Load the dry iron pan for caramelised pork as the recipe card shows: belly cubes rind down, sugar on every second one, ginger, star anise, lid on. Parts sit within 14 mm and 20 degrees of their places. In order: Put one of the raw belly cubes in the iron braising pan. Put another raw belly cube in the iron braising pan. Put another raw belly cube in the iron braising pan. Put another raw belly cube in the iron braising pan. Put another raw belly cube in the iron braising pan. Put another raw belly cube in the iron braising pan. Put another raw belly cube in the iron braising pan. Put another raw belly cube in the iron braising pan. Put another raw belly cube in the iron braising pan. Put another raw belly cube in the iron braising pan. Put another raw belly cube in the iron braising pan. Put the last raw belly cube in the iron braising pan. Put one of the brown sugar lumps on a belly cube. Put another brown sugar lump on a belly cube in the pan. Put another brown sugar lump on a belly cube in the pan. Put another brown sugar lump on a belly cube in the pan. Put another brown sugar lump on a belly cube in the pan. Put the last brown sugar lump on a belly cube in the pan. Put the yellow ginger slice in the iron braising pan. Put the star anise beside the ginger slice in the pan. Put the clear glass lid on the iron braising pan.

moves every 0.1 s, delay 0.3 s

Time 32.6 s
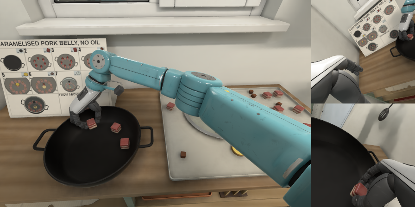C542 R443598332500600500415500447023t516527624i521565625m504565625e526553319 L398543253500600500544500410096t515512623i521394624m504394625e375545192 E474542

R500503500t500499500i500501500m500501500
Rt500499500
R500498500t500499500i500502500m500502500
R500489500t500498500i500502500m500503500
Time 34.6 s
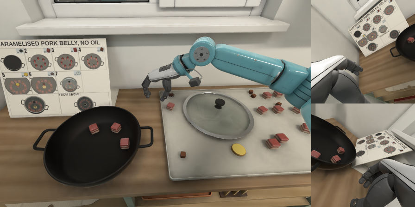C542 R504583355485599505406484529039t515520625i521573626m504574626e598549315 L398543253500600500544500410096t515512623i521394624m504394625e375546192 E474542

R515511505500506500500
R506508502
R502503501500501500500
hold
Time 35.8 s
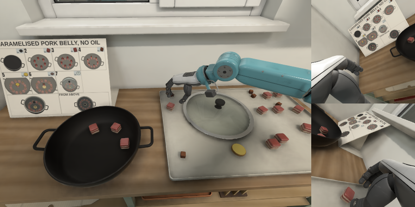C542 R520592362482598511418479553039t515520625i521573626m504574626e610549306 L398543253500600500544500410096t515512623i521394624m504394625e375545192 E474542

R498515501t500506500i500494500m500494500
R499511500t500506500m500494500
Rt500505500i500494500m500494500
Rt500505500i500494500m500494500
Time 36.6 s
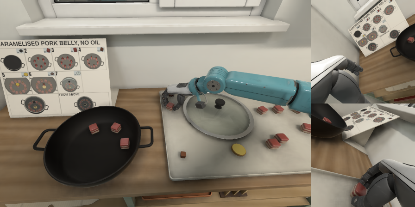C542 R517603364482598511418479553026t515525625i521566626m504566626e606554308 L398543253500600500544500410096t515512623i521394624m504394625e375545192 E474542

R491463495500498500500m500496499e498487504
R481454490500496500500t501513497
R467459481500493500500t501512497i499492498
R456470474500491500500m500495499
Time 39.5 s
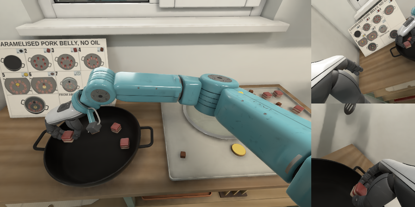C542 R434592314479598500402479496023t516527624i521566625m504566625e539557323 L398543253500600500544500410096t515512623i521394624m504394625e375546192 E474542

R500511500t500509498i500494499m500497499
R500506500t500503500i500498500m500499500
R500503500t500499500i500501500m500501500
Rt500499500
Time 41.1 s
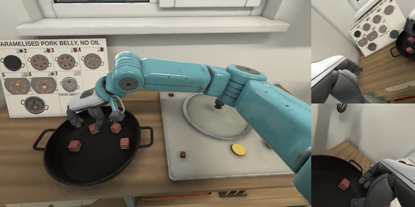C542 R454581319481598502402481509038t515520624i521574625m504574626e557552326 L398543253500600500544500410096t515512623i521394624m504394625e375546192 E474542

R562501514499512497500
R561501514499512497500
R561501514498512497500
R561501513498512498500
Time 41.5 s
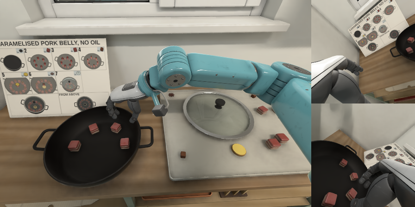C542 R480580325484599505405484526039t515520624i521574625m504574626e582549323 L398543253500600500544500410096t515512623i521394624m504394625e375545192 E474542

R561500514499512498500
R561501514499511497500
R561500514499511497500
R561500514498512498500
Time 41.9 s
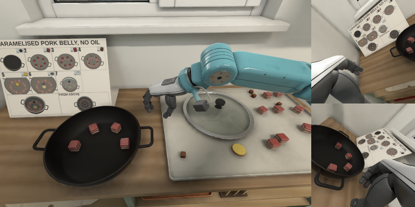C542 R506580331488599505411487543039t515520624i521574625m504574626e605546310 L399543253500600500544500410096t515512623i521394624m504394625e375545192 E474542

R561500514498512498500
R560501514499512498500
R560501514499512498500e517491461
R561500514498512498500
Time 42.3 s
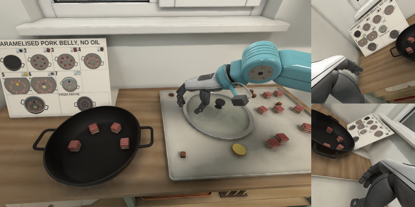C542 R532580337492600506419490558039t515520624i521574625m504574626e622540292 L399543253500600500544500410096t515512623i521394624m504394625e375545192 E474542

R561499514498512498500
R561501514498512498500
R560500514499512498500
R560500514499512498500
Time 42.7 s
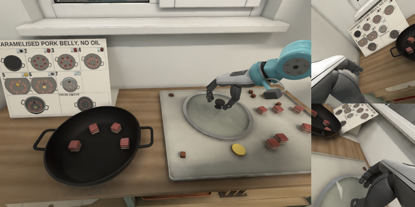C542 R558580344495600505430493571039t515520624i521574625m504574626e630536275 L398544253500600500544500410096t515512623i521394624m504394625e375546192 E474542

R560502514498512499500
R560504514498512499500e501502494
R558506514498511498500e501505497
R549509512499509498500
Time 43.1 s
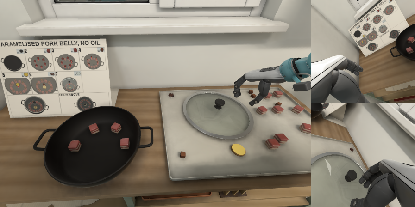C542 R584580350498600503444496583039t515520624i521574625m504574626e632534265 L398544253500600500544500410096t515512623i521394624m504394625e375546192 E474542

R538512509499507499500
R525513505499505499500
R513512503500503499500
R505508502
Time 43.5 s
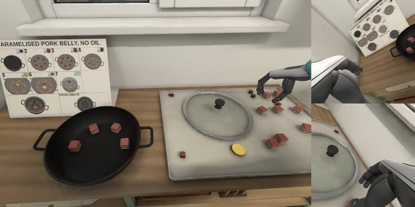C542 R608583356499600501457499590039t515520624i521574625m504574626e633535264 L398544253500600500544500410096t515512623i521394624m504394625e375546192 E474542

hold
hold
hold
R498506501
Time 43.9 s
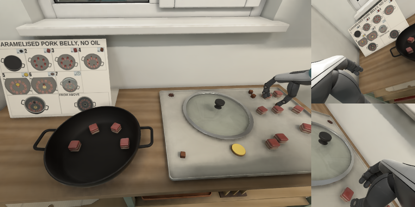C542 R615588357500600500462500592039t515520624i521574625m504574626e632535265 L398544253500600500544500410096t515512623i521394624m504394625e375546192 E474542

R497514502
R496522503
R496526504
R497525504
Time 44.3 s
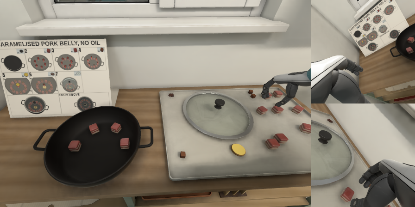C542 R615590358500600500462500592039t515520624i521574625m504574626e632535265 L398544253500600500544500410096t515512623i521394624m504394625e375546192 E474542

R498522502t500503500i500497500m501496500
R499516500t500506500i500495500m501494500
R500511500i500495500m500494500
R500505500t500505500i500495500m500494500
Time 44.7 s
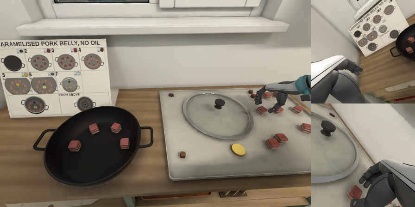C542 R613600359500600500462500592038t515520624i521574625m504574626e632536268 L398544253500600500544500410096t515512623i521394624m504394625e375546192 E474542

Rt500504500i500495500m500494500
Rt500499500i500495500m500499500
R500498500t500503499i500498499m500498499
R500489500t501509498i500496499m500497499
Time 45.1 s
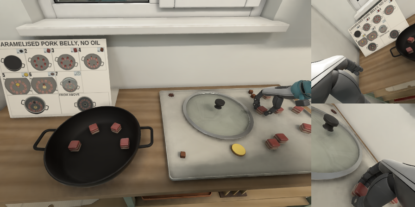C542 R613604359500600500462500592027t515526624i521568626m504567626e632537269 L398544253500600500544500410096t515512623i521394624m504394625e375546192 E474542

R498478500t501515496i500494498m500496498
R490464498500499500500m500496498
R479455497500497500500t501513497i499492498m500494498
R462459495500495500500e500499499
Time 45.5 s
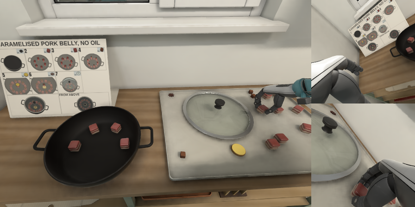C542 R613601359500600500462500592025t515526624i521566625m504566626e632536269 L398544253500600500544500410096t515512623i521394624m504394625e375546192 E474542

R448470492499494500500
R440482490499493500500i500492498
R437491489500493500500
R436497488500493501500
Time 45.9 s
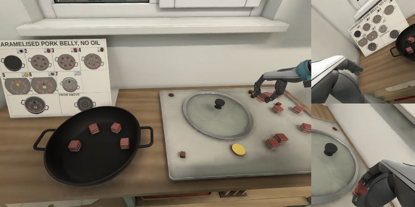C542 R601584357500600500457500590023t515527624i521566625m504565625e632534267 L398544253500600500544500410096t515512623i521394624m504394625e375546192 E474542

R436499486500493501500
R437500485500493500500
R437500484500493501500
R438500483500492501500
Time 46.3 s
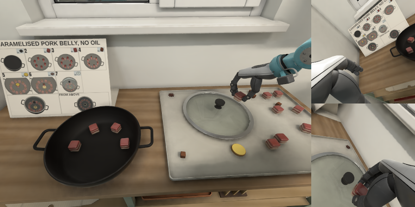C542 R575580352500600500448500586023t515527624i521566625m504565626e631534273 L398543253500600500544500410096t515512623i521394624m504394625e375546192 E474542

R438500482500492500500
R438500482500493500500
R438500481499493501500e468514545
R439500479500493501500e462511544
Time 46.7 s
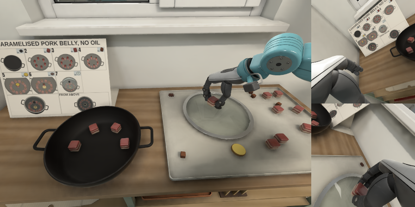C542 R548580345500600500439500580023t515527624i521566625m504565626e626538285 L398543253500600500544500410096t515512623i521394624m504394625e375546192 E474542

R439500478500492500500e455510544
R439500477500492500500e449510542
R440500476500493501500e444508537
R440500475500493501500e441506532
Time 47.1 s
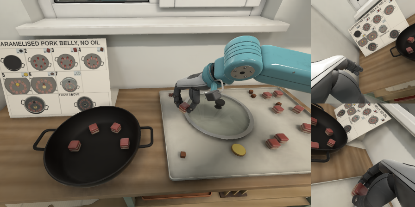C542 R522580336500600500432500573023t515527624i521566625m504565626e612544304 L398543253500600500544500410096t515512623i521394624m504394625e375546192 E474542

R441500473500492500500
R441500473500492500500
R441500472500493501500
R442500470500493501500
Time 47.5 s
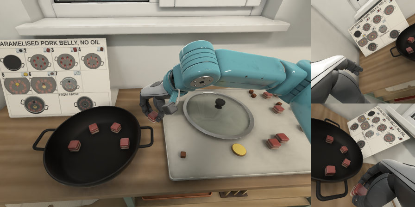C542 R496580325500600500424500565023t515527624i521566625m504565625e589547320 L399543253500600500544500410096t515512623i521394624m504394625e375545192 E474542

R443501469500493501500e437498502
R444503469500493500500e439497496
R446504470501493501500e443499492
R453507473500494501500
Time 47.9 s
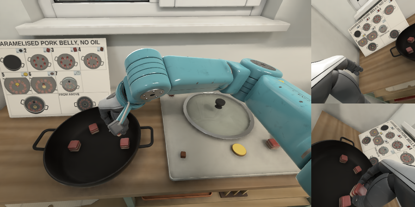C542 R471580312500600499417500557023t515527624i521566625m504565625e561549327 L399543253500600500544500410096t515512623i521394624m504394625e375545192 E474542

R463509478500495501500
R476511485500496501500
R487511491
R494507497
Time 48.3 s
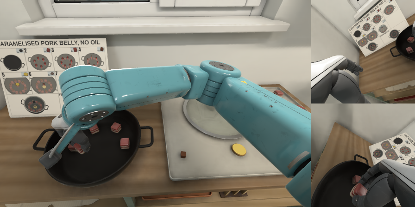C542 R450582300500600500413500549023t515527624i521566625m504565625e537548324 L399543253500600500544500410096t515512623i521394624m504394625e375545192 E474542

hold
R500500500t500513497
hold
hold
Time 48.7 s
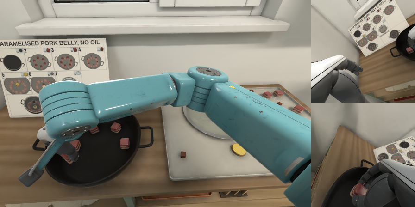C542 R444586297500600500411500547023t515527624i521566625m504565625e530550321 L399543253500600500544500410096t515512623i521394624m504394625e375545192 E474542

R500507500
R500514500
R501522500
R501528501
R500528500
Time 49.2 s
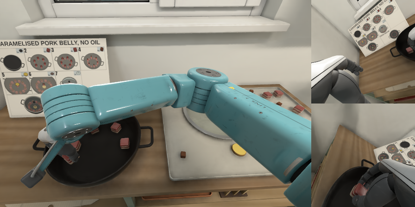C542 R444588297500600500411500546023t515527624i521565625m504565626e530551321 L399543253500600500544500410096t515512623i521394624m504394625e375545192 E474542

R500523500e502509498
R500517500
R500511500t500510498i500494499m500496499
R500506500t500503499i500498499m500499499
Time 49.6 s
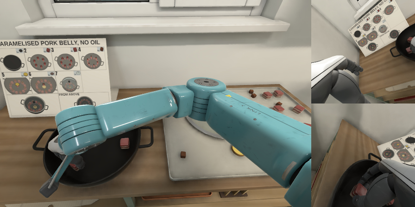C542 R445599297500600500411500546023t515527624i521565625m504565626e531557320 L399543253500600500544500410096t515512623i521394624m504394625e375545192 E474542

R500503500t500499500i500501500m500501500
R500502500500500499500t500499500i500502500m500502500
R500500500t500499500i500502500m500502500
R500490500t500498500i500502500m500503500
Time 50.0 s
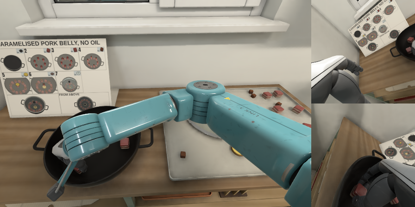C542 R444603297499600500411499546024t515526624i521566625m504565625e532559320 L398543253500600500544500410096t515512623i521394624m504394625e375546192 E474542

R502479501t500495500i500505500m500506500
R508465504500501500500t500496500i500504500m500505500
R516456509500503500500t500499500i500502500m500502500
R531460516500505500500t500498500i500502500m500502500e526477512
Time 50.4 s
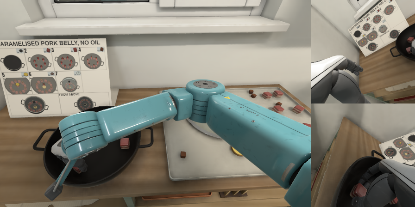C542 R445600297500600500411500546029t515524624i521568625m504569625e531559320 L398543253500600500544500410096t515512623i521394624m504394625e375545192 E474542

R544470523500506500500i500502500e541482513
R552482527500507500500e551490511
R555490527500508499500e555495507
R556496527499509499500e558498502
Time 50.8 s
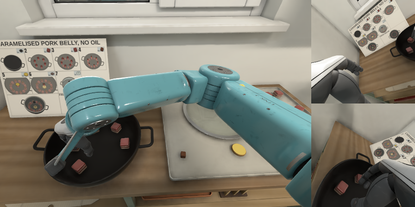C542 R454584302500600500414500551037t515521624i521572625m504573625e537550323 L399543253500600500544500410096t515512623i521394624m504394625e375545192 E474542

R556499527499509499500e562500497
R558501526500508499500e561500490
R558501525500508499500e563498485
R558501524500509499500e562496479
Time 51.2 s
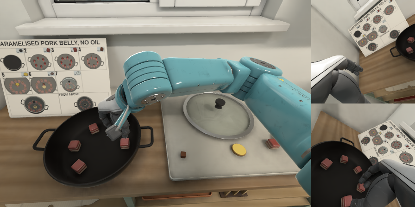C542 R477580314499600500421499561039t515520624i521574625m504574626e560548327 L399543253500600500544500410096t515512623i521394624m504394625e375545192 E474542

R557500523500509500500
R558500522500509500500
R559501522500508499500
R558500521500508499500
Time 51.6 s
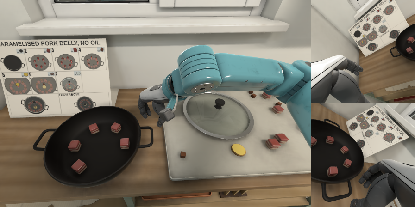C542 R502581325500600500429500570039t515520624i521574625m504574626e587547321 L398544253500600500544500410096t515512623i521394624m504394625e375546192 E474542

R558500520500509500500
R559500519500509500500
R560500519500508499500
R560500518499508499500
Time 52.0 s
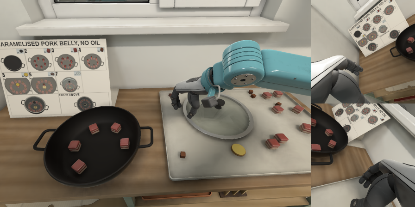C542 R526581334500600500438500578039t515520624i521574625m504574626e611544305 L398544253500600500544500410096t515512623i521394624m504394625e375546191 E474542

R560500517500509500500e520488457
R560500516500509500500e515491461
R560500515500509500500e511495466
R560500514500508500500e508494470
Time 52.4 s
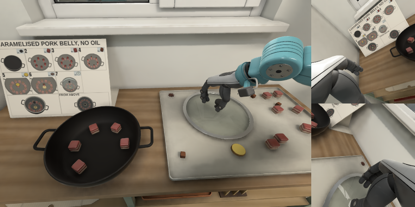C542 R552581342500600500448500586039t515520624i521574625m504574626e626538286 L398544253500600500544500410096t515512623i521394624m504394625e375546192 E474542

R561500513500508500500e506494474
R561501513500509499500e504495479
R561500512500509499500e503498483
R561501511500508499500
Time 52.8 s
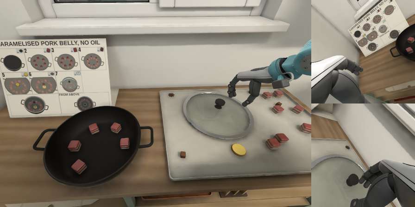C542 R578580349499600500459500591039t515520624i521574625m504574626e631534270 L398543253500600500544500410096t515512623i521394624m504394625e375545192 E474542

R561501510500508500500
R560504509500509500500
R558506508500508499500
R550509507500507499500
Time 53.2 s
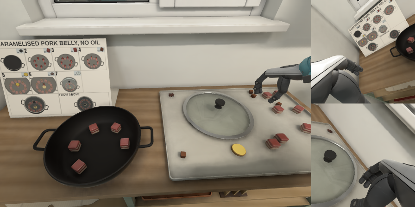C542 R604580354500600500471500596039t515520624i521574625m504574626e633533263 L398543253500600500544500410096t515512623i521394624m504394625e375546192 E474542

R539512505500506499500
R525513503
R513512502501502500500
R505507501501501500500
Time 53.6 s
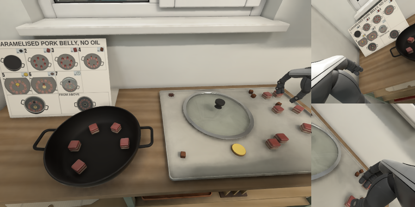C542 R627584357500600500482500598039t515520624i521574625m504574626e633533262 L398543253500600500544500410096t515512623i521394624m504394625e375546192 E474542

hold
R500500500
hold
hold
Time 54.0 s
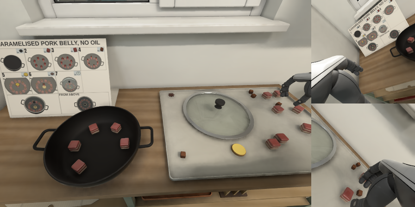C542 R632588358500600500484500599039t515520624i521574625m504574626e633534263 L398543253500600500544500410096t515512623i521394624m504394625e375545192 E474542

R499507502
R498514503500499500500
R497522505
R497526505500499500500
R497526504
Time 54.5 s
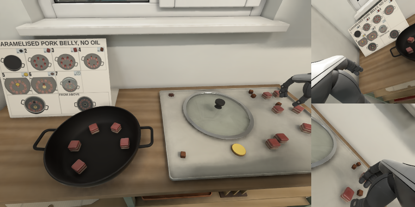C542 R632589359500600500484500599039t515520624i521574625m504574626e633535264 L398543253500600500544500410096t515512623i521394624m504394625e375545192 E474542

R498522502t500504500i500497500m500497500
R500516500t500506500i500495500m500495500
R500511500i500495500m500495500
Rt500505500i500495500m500494500e500504500
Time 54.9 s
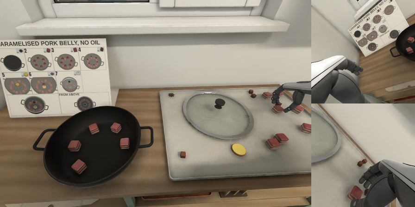C542 R631600360500600500483500598039t515520624i521574625m504574626e632536267 L398543253500600500544500410096t515512623i521394624m504394625e375545192 E474542

Rt500504500i500495500m500494500
Rt500499500i500495500m500494500
R500498499t500503499i500498499m500499499
R500490500t501509498i500497499m501499499
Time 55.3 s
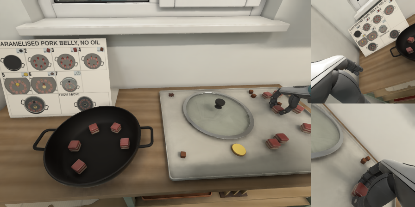C542 R631603360500600500483500598027t515525625i521568625m504568626e632537268 L399543253500600500544500410096t515512623i521394624m504394625e375545192 E474542

R499479500500499500500t501515496i499495498m501498498
R491464497500497500500t501514496i499493498
R481455493500494500500t501513497i499492498m500495498
R467459487500488500500
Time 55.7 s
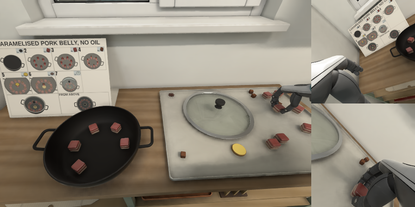C542 R631601360500600500483500598025t515526624i521566625m504566625e632537267 L399543253500600500544500410096t515512623i521394624m504394625e375545192 E474542

R453470482499484500500
R444482480499481500500e501500492
R441490479500480500500e501503494
R440496478500479501500e501504497
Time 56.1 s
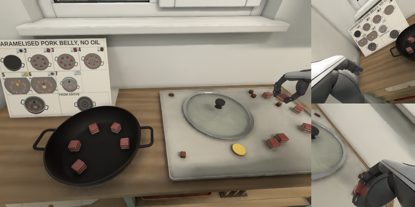C542 R620584356500600501470500595023t515528624i521566625m504566625e633534263 L399543253500600500544500410096t515512623i521394624m504394625e375545192 E474542

R439499478499479501500
R439500478499479501500
R439501478499479501500
R439501478500480501500
